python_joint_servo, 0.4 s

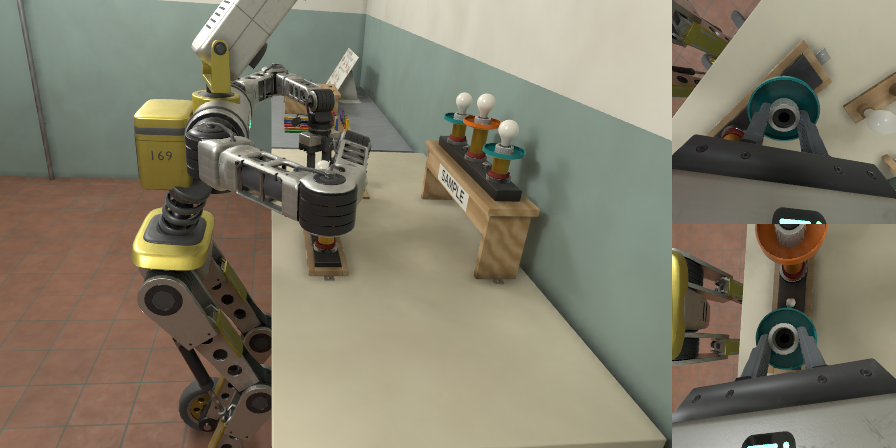R joints 90 53 -89 131 -75 64 -30, 297 -70 134, -13 48 -87, 97 26 0, 38. L joints 94 70 -93 138 -88 90 -167, 297 233 111, 0 0 -100, 82 57 0, 38. Torso joints 377. Base. Camera 153 -1155 618, 13 89 -43, 99 -12 7
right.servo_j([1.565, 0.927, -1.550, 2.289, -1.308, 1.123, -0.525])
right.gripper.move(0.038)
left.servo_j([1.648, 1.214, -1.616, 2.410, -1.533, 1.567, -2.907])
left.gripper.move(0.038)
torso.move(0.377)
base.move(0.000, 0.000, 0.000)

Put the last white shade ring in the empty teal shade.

right.servo_j([1.549, 0.927, -1.561, 2.289, -1.330, 1.111, -0.528])
right.gripper.move(0.025)
left.servo_j([1.648, 1.214, -1.616, 2.410, -1.534, 1.567, -2.906])
left.gripper.move(0.025)
